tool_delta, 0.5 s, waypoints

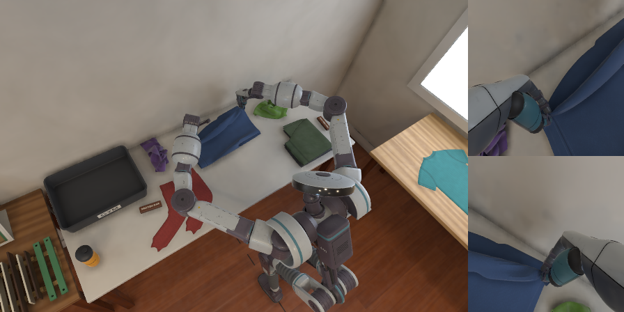R 170 1451 1344, 2 100 -2, -56 2 83, 0, tips 19 48 154, 27 66 155, 6 64 154. L -127 1489 1046, 19 94 -29, 52 -34 -78, 0, tips 22 -49 152, 29 -68 153, 6 -64 153. Base. Camera 1546, 7 84 54, 100 -8 0

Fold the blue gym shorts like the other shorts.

R500504505497501500500t505530488i502481492m501493496 L500498501500500500500t502477490i500513495m501504498
